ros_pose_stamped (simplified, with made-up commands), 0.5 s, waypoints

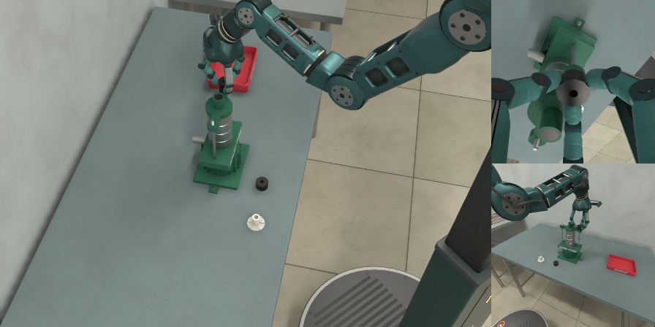R 567 175 257, 0 1 -100, -78 -62 -1, 30, tips 0 -22 153, 20 11 153, -21 12 153. Base. Camera -356 781 1363, 49 -36 -79, -59 -81 0
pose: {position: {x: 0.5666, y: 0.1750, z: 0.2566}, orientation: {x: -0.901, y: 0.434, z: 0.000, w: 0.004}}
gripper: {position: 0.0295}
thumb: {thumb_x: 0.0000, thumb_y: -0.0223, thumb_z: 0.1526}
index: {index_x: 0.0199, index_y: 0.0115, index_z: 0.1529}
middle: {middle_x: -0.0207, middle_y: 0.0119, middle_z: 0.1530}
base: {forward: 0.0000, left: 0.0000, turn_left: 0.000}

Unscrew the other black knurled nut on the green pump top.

pose: {position: {x: 0.5666, y: 0.1750, z: 0.2566}, orientation: {x: -1.000, y: -0.001, z: -0.002, w: 0.000}}
gripper: {position: 0.0096}
thumb: {thumb_x: 0.0000, thumb_y: 0.0100, thumb_z: 0.1327}
index: {index_x: -0.0181, index_y: -0.0107, index_z: 0.1216}
middle: {middle_x: 0.0175, middle_y: -0.0103, middle_z: 0.1225}
base: {forward: 0.0001, left: 0.0000, turn_left: -0.001}
